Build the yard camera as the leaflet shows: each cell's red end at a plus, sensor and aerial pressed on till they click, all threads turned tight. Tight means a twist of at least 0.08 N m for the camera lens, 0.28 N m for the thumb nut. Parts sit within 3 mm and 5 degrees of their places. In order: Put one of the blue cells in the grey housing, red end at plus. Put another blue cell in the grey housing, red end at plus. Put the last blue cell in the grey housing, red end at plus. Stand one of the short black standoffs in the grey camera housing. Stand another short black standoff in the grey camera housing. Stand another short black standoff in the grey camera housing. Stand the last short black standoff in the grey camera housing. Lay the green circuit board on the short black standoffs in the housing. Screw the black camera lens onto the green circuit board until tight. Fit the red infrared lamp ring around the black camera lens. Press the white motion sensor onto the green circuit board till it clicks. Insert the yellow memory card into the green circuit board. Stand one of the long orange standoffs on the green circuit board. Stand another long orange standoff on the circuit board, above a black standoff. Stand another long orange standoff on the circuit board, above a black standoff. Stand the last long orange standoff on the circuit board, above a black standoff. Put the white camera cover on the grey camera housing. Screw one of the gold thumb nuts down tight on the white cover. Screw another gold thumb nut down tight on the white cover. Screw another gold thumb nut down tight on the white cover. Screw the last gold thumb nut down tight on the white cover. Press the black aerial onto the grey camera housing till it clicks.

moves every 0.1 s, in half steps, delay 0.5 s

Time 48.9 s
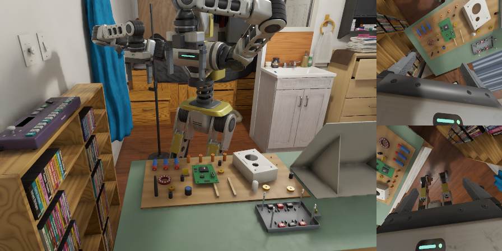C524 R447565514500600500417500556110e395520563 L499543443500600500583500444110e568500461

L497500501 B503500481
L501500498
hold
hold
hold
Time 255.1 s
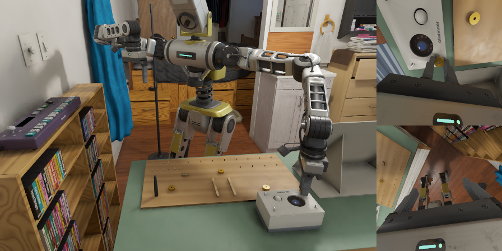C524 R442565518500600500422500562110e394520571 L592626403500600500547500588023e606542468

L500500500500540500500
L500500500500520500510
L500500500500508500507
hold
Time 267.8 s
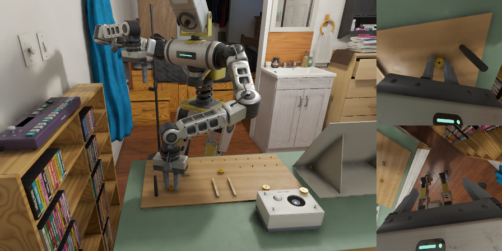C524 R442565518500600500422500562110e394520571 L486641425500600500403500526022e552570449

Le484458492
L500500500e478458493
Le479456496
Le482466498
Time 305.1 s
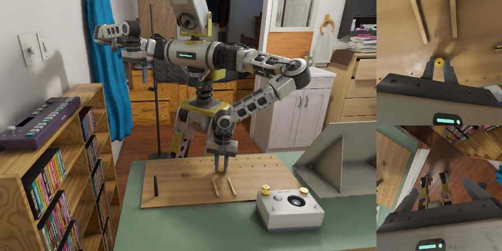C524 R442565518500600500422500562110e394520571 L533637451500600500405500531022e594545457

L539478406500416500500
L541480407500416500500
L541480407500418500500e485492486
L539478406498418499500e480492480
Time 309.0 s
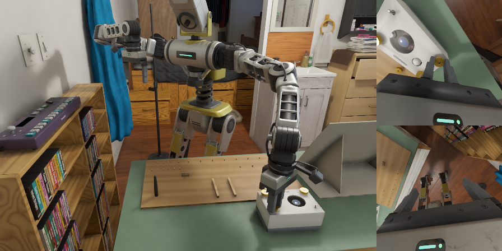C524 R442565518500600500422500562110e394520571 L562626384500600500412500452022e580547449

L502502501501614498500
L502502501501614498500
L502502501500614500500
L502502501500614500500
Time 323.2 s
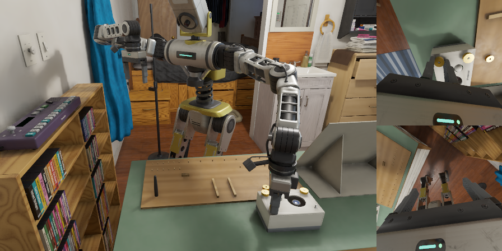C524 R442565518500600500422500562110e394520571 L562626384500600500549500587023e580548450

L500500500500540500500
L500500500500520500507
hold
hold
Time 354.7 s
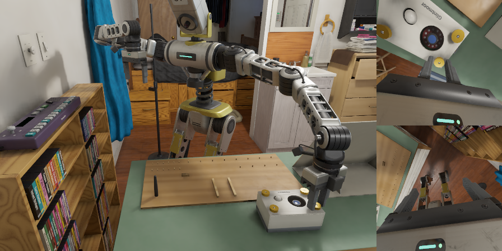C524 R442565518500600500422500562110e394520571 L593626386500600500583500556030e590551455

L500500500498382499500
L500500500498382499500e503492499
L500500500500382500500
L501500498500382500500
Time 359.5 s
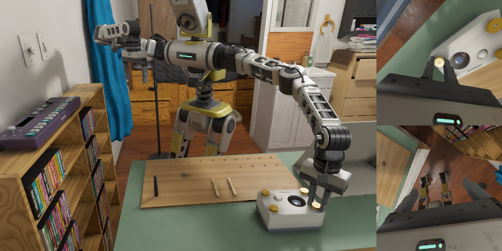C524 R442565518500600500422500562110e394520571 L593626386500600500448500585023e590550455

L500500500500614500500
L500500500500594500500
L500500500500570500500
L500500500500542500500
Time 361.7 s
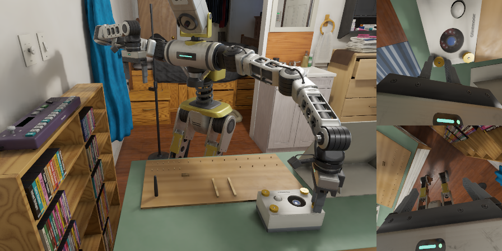C524 R442565518500600500422500562110e394520571 L593626386500600500511500599030e590551455

L500500500500382500500
L500500500500382500500
L502500501500382500500
L500500500500382500500
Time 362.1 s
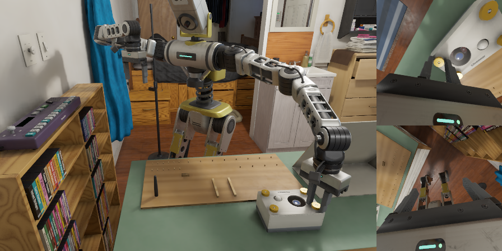C524 R442565518500600500422500562110e394520571 L593626386500600500431500572030e590550455

L500500500500382500500
L500500500500382500500
L500500500500382500500
L500500500501382498500
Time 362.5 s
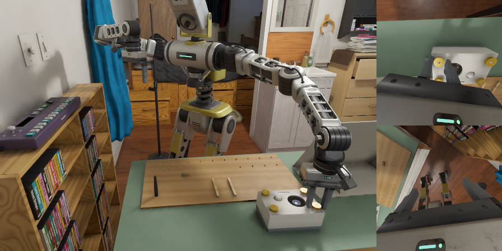C524 R442565518500600500422500562110e394520571 L593626386500600500400500493030e590550455

L500500500501382498500
L500500500500382500500
L500500500500382500500
L500500500500382500500e498492499
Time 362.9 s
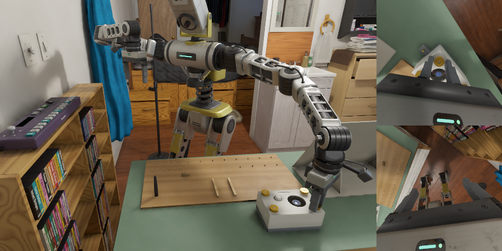C524 R442565518500600500422500562110e394520571 L593626386500600500441500419030e590550455

L498500499500386500500
L500498500500406500500
L502500501500432500500
L502500501500460500500
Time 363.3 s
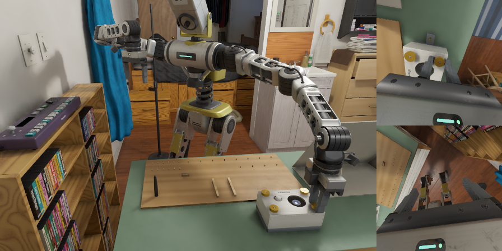C524 R442565518500600500422500562110e394520571 L593626386500600500525500403030e590550455

L500500500500480500492
hold
hold
hold
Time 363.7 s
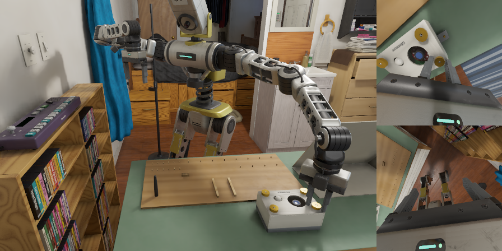C524 R442565518500600500422500562110e394520571 L593626386500600500584500446030e590549455

L500500500500508500500
L500500500500548500500
L500500500500592500500
L499500502500614500500
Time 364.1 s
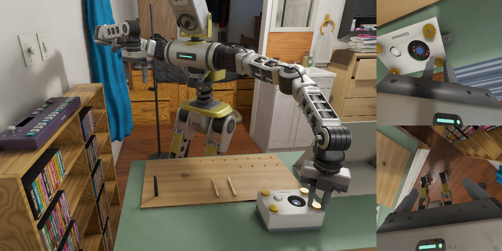C524 R442565518500600500422500562110e394520571 L593626386500600500591500459023e590549455

L499500502500618500500
L499500502500618500500
L499500502500618500500
L499500502500618500500
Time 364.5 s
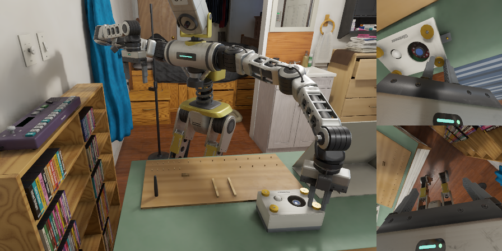C524 R442565518500600500422500562110e394520571 L593626386500600500579500438023e590550455

L499500502500618500500
L499500502500618500500
L499500502501620498500
L499500502501620498500
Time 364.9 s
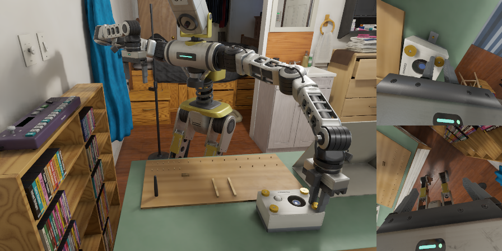C524 R442565518500600500422500562110e394520571 L593626386500600500504500400023e590550455

L499500502502618501500
L499500502502618501500
L499500502500618500500e499492497
L499500502500618500500
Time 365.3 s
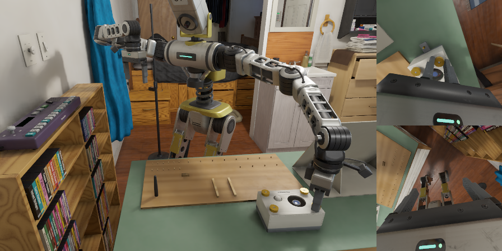C524 R442565518500600500422500562110e394520571 L593626386500600499426499433023e590550455

L499500502500618500500
L499500502500618500500
L499500502500618500500
L499500502503618499500
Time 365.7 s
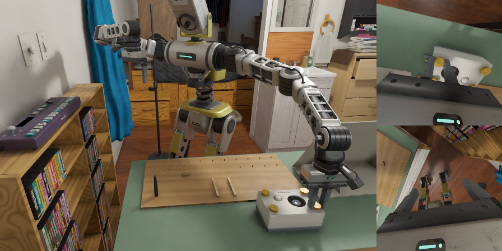C524 R442565518500600500422500562110e394520571 L593626386500600500401500514023e590550455

L499500502503618499500
L500500500500618500500
L500500500500618500500
L500500500500618500500
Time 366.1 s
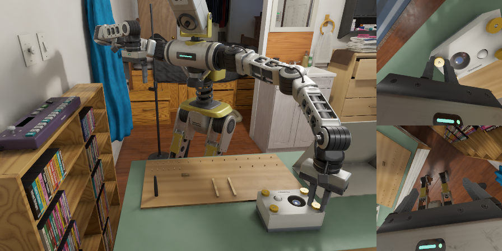C524 R442565518500600500422500562110e394520571 L593626386500600499447501585023e591550455

L500500500502614501500
L500500500502594501500
L500500500500568500500
L500500500500540500500
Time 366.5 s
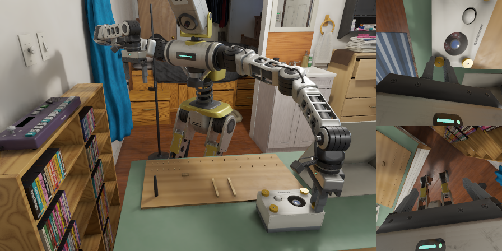C524 R442565518500600500422500562110e394520571 L593626386500600500531500595023e590551455

L500500500500520500507
hold
hold
hold
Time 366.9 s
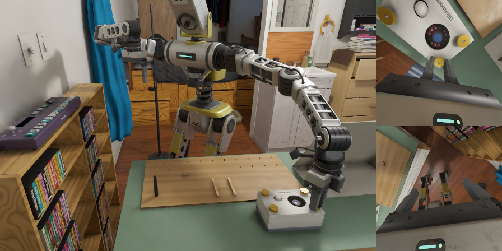C524 R442565518500600500422500562110e394520571 L593626386500600500585500553023e590551455

L500500500500452500500
L500500500500404500500
L500500500500384500500
L500500500500382500500
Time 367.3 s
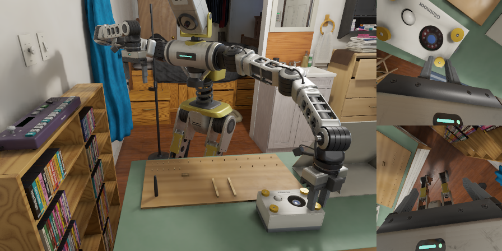C524 R442565518500600500422500562110e394520571 L593626386500600500594500535030e590551455

L500500500500382500500
L500500500500382500500
L500500500500382500500e498492499
L500500500500382500500
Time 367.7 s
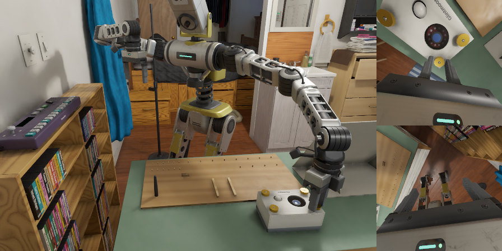C524 R442565518500600500422500562110e394520571 L593626386500600500569500572030e590551455

L498500499498382499500
L499502502500382500500
L502500501500382500500
L500498500500382500500
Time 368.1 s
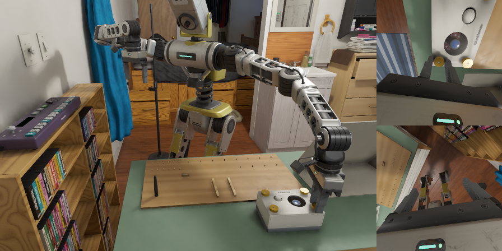C524 R442565518500600500422500562110e394520571 L593626386500600500489500599030e590551455

L498500499500382500500
L500500500500382500500
L500500500500382500500
L500500500500382500500
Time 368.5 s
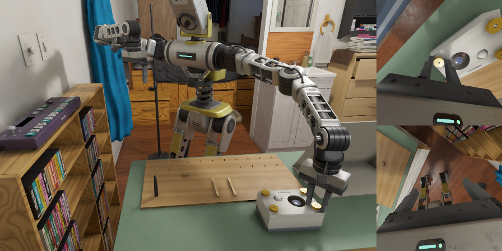C524 R442565518500600500422500562110e394520571 L593626386500600500416500555030e590550455

L500500500500382500500
L500500500500382500500
L500500500501382498500
L500500500501382498500
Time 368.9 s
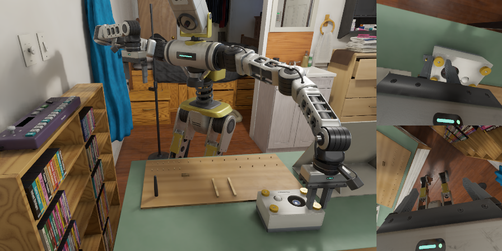C524 R442565518500600500422500562110e394520571 L593626386500600500404500471030e590550455

L500500500500382500500
L500500500500382500500e498492499
L502500501500382500500
L500498500500386500500
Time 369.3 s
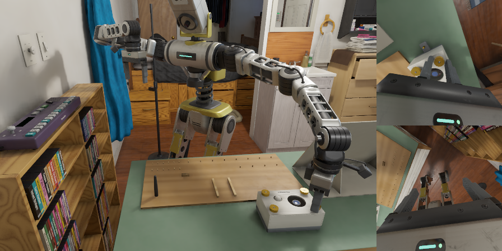C524 R442565518500600500422500562110e394520571 L593626386500600500461500408030e590551455

L500500500500406500500
L500500500500432500500
L500500500500460500500
L500500500500480500492
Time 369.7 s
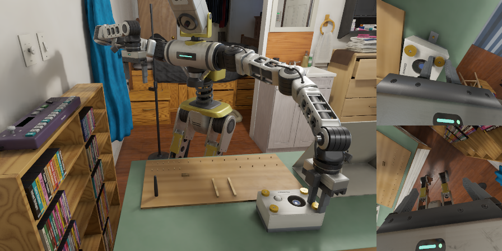C524 R442565518500600500422500562110e394520571 L593626386500600500545500411030e590550455

hold
hold
L500500500500500500497
L500500500500508500500
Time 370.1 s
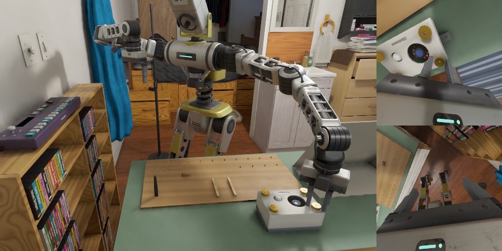C524 R442565518500600500422500562110e394520571 L593626386500600500587500451030e590550455

L500500500500548500496
L500500500500592500508
L500500500500614500500
L500500500500618500500
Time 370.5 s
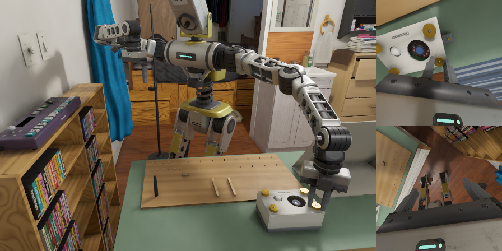C524 R442565518500600500422500562110e394520571 L593626386500600500591500459023e590550455

L500500500500618500500
L500500500500618500500
L500500500500618500500
L500500500500618500500
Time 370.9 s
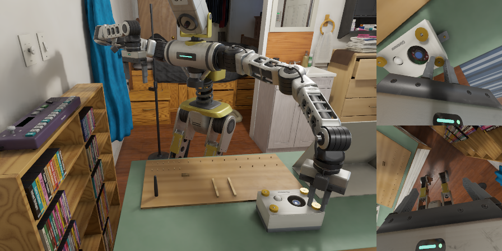C524 R442565518500600500422500562110e394520571 L593626386500600500564500423023e590550455

L500500500500618500500
L500500500500618500500
L500500500500616500500
L500500500500616500500
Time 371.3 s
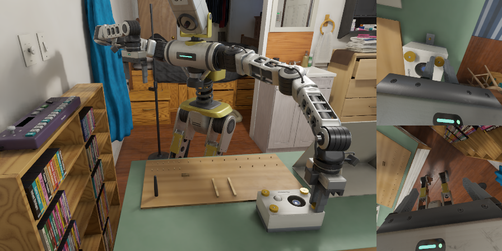C524 R442565518500600500422500562110e394520571 L593626386500600500482500402023e590550455

L500500500500618500500e498494499
L500500500500618500500
L500500500500618500500
L500500500500618500490
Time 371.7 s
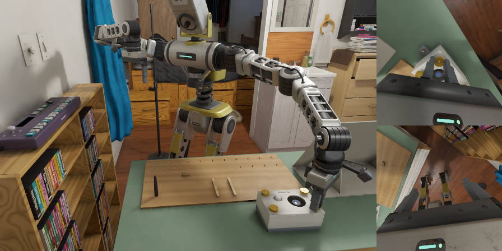C524 R442565518500600500422500562110e394520571 L593626386500600500413500451023e590551455

L500500500500618500500
L500502500500618500500
L500504500500618500500
L500508500500616500500
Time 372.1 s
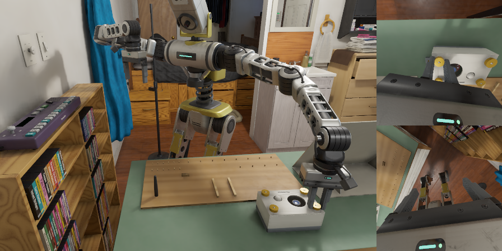C524 R442565518500600500422500562110e394520571 L593626386500600500406500534023e590550455

L500510500500608500500
L500514500500598500500
L500514500500590500500
L500514500500584500500
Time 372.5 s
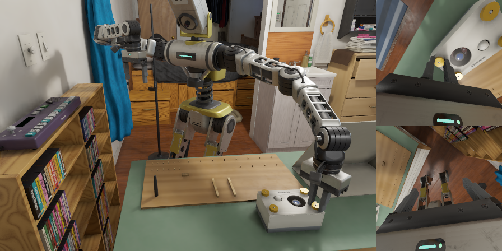C524 R442565518500600500422500562110e394520571 L593626386500600500466500594022e590551455

L500514500501576498500
L500514500501568498500
L500514500501562498500
L500514500501554498500
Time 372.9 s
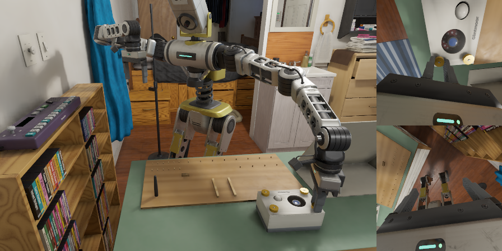C524 R442565519500600500422500562110e394520571 L593626386500600500541501591022e590551455

L500514500501534498500
hold
hold
L500508500
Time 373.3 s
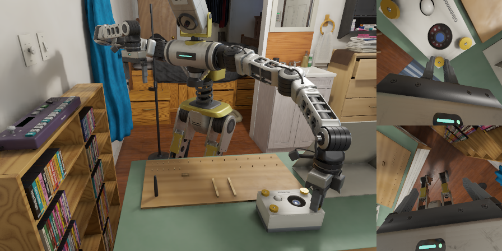C524 R442565519500600500422500562110e394520571 L593626386500600500582501558022e590552455

L500502500500502500510
L500500500500502500507
hold
hold
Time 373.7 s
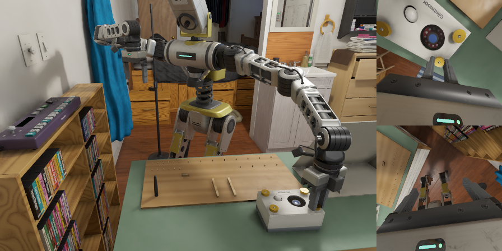C524 R442565519500600500422500562110e394520571 L593626386500600500591500541022e590552455

hold
hold
L500500500500500500471
hold
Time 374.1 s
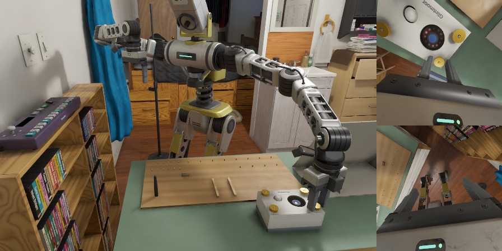C524 R442565518500600500422500562110e394520571 L593626386500600500591500541029e590552455

hold
hold
L499504502500502500500
L499510502500506500500
L500514500500518500500
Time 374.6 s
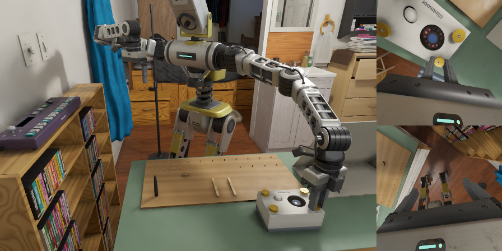C524 R442565518500600500422500562110e394520571 L593626386500600500591500540022e590551455

L500514500501536498500
L500514500501536498500
L499514502501522498500
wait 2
L500508500
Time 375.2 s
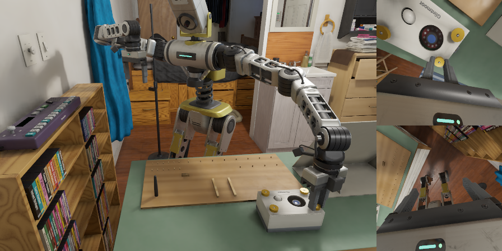C524 R442565519500600500422500562110e394520571 L593626386500600499595500530022e590552455

L500502500502506501510
L500500500500504500507
hold
hold
hold
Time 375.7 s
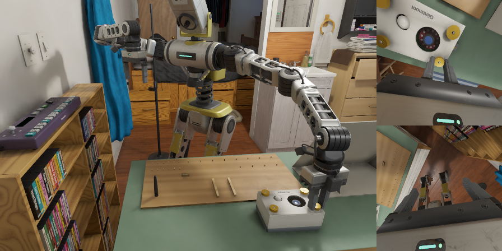C524 R442565519500600500422500562110e394520571 L593626386500600499597500523022e590552455

hold
L499484502
L491466503502496501500
L459454512500478500500
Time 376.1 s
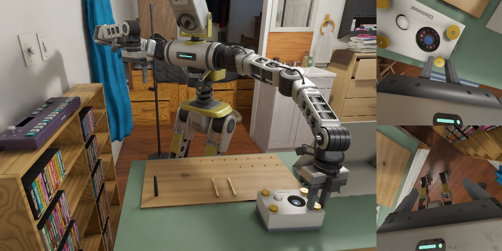C524 R442565518500600500422500562110e394520571 L593626386500600499598500521029e590551455

L423456520500456500500
L396470528500440500500
L380486532500432500500e501490498
L374494533502428501500e488492490
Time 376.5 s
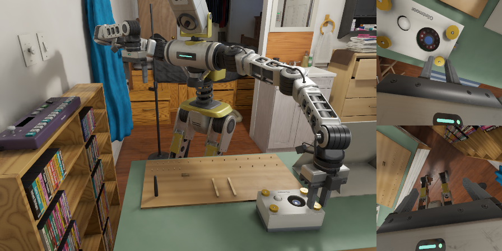C524 R442565518500600500422500562110e394520571 L593623386500600500598500522029e592550456

L374498533502428501500
L376498534502428501500
L374498533500428500500
L374496533500426500500
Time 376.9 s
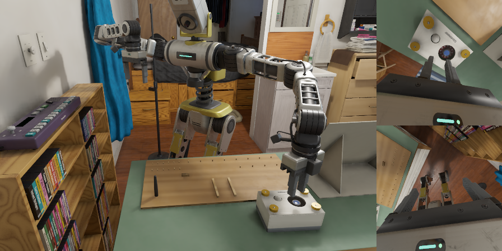C524 R442565518500600500422500562110e394520571 L572616391501600499581500558029e596546458

L373498535499426502500
L374498533499426502500
L376498534500428500503
L376498534500428500500
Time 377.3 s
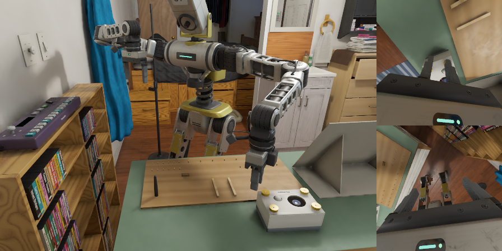C524 R442565518500600500422500562110e394520571 L545615398501600500541500591029e589547454

L374498533500428500500e411504479
L374496533499426502500e407500483
L377498533499428502500
L382502531500432500500
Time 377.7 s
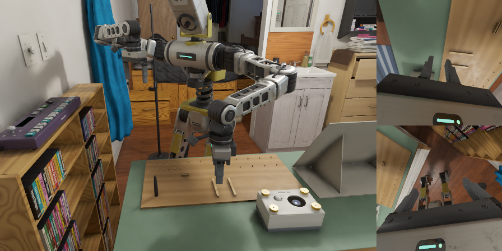C524 R442565518500600500422500562110e394520571 L518615406501600500488500599032e575549448

L393506529500438500500
L422512521499454502500
L455518511499472502500
L482514505
